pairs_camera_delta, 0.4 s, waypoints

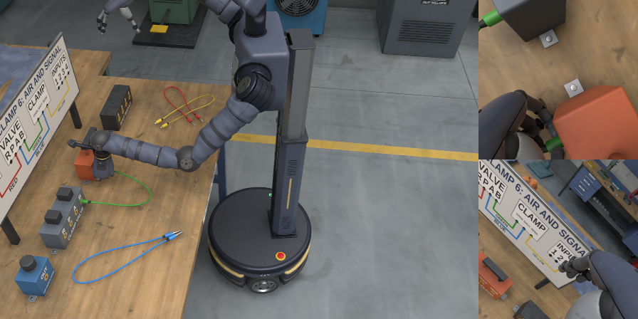R -403 -435 1594, 0 70 72, -100 6 -5, 96, tips 15 -12 123, 21 106 124, 4 106 125, -13 107 122, -28 104 102. L -533 31 1826, -16 -3 99, 8 -100 -2, 3, tips 16 -34 106, 19 -59 108, 6 -45 62, -10 -43 56, -22 -42 51. Base. Camera 1366, 0 -70 -72

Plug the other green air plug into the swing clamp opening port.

R: position x=+0 y=+0 z=+0 | L: position x=+3 y=+0 z=-13 rotation rx=-0.1 ry=+0.3 rz=+0.5 grip=+13 thumb thumb_x=+0 thumb_y=+9 thumb_z=+1 index index_x=-2 index_y=-10 index_z=+0 middle middle_x=+0 middle_y=+2 middle_z=+6 ring ring_x=+0 ring_y=+1 ring_z=+3 little little_x=+0 little_y=+2 little_z=+4 | base forward=+0 left=+0 turn_left=+0.0
